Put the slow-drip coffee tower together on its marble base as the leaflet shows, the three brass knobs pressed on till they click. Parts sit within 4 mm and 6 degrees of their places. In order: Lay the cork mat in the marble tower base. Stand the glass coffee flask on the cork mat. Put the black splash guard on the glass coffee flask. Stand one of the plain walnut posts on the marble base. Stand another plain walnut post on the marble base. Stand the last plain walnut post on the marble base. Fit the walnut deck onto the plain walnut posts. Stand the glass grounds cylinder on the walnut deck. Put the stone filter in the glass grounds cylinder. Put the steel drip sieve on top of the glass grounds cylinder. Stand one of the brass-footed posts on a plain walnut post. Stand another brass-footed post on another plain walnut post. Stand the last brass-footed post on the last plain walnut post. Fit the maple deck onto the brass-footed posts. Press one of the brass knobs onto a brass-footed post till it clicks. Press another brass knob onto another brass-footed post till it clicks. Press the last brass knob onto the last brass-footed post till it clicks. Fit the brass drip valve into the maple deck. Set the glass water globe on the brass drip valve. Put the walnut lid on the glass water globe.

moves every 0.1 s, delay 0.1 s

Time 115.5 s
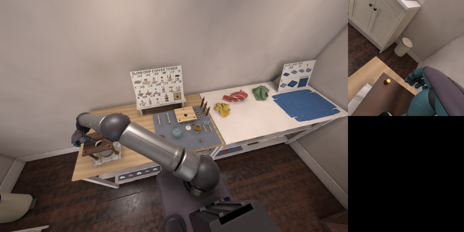C553 R356685333501600503404502473078t515500625i521594626m504593626r487594622l473592608e450592304

Rt500498500i500503500m500501500r500499500
Rt500494500i501506500m501504500r500483497l500496501
Rt500490499i502509499m502509500r501456480l504468499
Rt500490499i502509499m502511500r502453460l507448478
Rt500493498i502506499m502509499r503470452l505458456
Rt500497499r502490467l502483458
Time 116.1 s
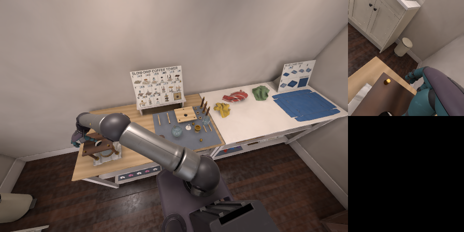C553 R356685333501600503404502473096t515490624i523605625m506604626r489544590l478545596e450592304

Rl500499477
Rr500500496
R502498499
R507496501500501500500l501500498e504495504
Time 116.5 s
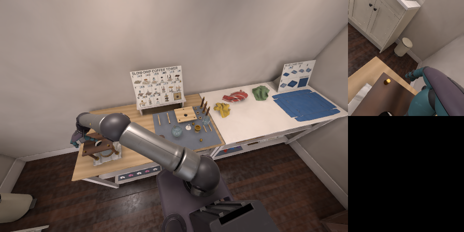C553 R356685333501600503404502473096t515488623i524606624m507607625r490540567l479538563e450592304

R514493503t500510501i500495501m500493500l500501497
R528491508500503500500t500517501i500488501m500487500
R541491512500504500500t500514501i500487501m500487501
R555493517500506500500t500506500i500490499m500494500
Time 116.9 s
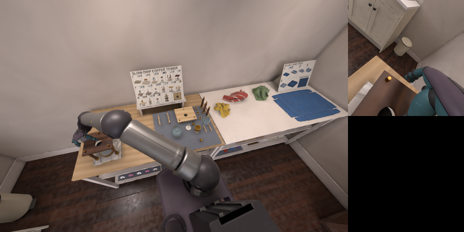C553 R364683335501600503403502475076t515503624i524594626m507595625r490540566l478539560e454584306

R564496519500507500500t500502500i500496500m500495500e534460519
R569498521500507500500t500503500i500501500m500499500
R570499521500508500500t500501500i500499500m500497500
R570500521500507500500
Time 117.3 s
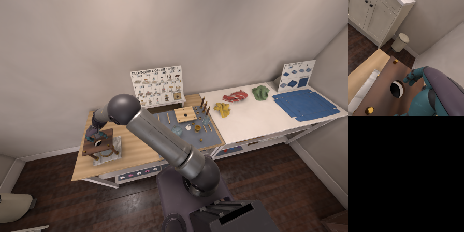C553 R385682342501600503401501484070t515506624i524590626m507591625r490540566l478539560e467571312

R570501520500507500500m500498500
R570502521499507500500e544479525
R571502521499508500500e546482525
R571503522499508500500e547485524
